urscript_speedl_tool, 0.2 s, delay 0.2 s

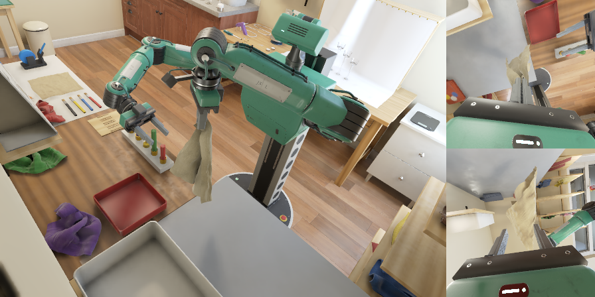R -129 603 686, 77 29 -56, 59 1 81, 57. L 5 453 586, 0 100 1, -29 -1 96, 2. Base. Camera 1727, 10 67 74, 99 -14 0

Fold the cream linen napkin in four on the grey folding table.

speedl(in_tool([-0.006, -0.115, 0.071, -0.54, 0.19, -0.15]), a=5) # right
rq_move(133) # right
speedl(in_tool([0.001, -0.002, 0.001, 0.00, 0.00, 0.00]), a=5) # left
rq_move(255) # left
set_base([0.000, 0.000, 0.00])
